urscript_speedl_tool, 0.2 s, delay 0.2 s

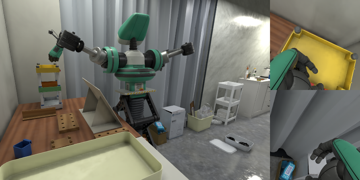R 301 183 1704, 0 100 1, -11 -1 99, 36, tips 15 21 124, 24 73 126, 6 73 126, -10 40 66, -21 39 60. L -656 85 1214, -39 66 64, 32 -56 77, 13, tips 15 -27 124, 15 -67 126, 6 -43 74, -10 -40 66, -22 -39 60. Base. Camera 479, 1 25 97, 100 -4 0

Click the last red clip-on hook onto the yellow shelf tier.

speedl(in_tool([0.000, 0.000, 0.000, 0.00, 0.00, 0.00]), a=5) # right
rq_move(160) # right
set_thumb([0.000, 0.000, 0.000]) # right
set_index([0.000, 0.000, 0.000]) # right
set_middle([0.000, 0.000, 0.000]) # right
set_ring([0.000, 0.000, 0.000]) # right
set_little([0.000, 0.000, 0.000]) # right
speedl(in_tool([0.043, -0.031, -0.029, -0.06, 0.25, -0.69]), a=5) # left
rq_move(221) # left
set_thumb([0.000, 0.000, 0.000]) # left
set_index([0.000, 0.000, 0.000]) # left
set_middle([0.000, 0.000, 0.000]) # left
set_ring([0.000, 0.000, 0.000]) # left
set_little([0.000, 0.000, 0.000]) # left
set_base([0.000, 0.000, 0.00])
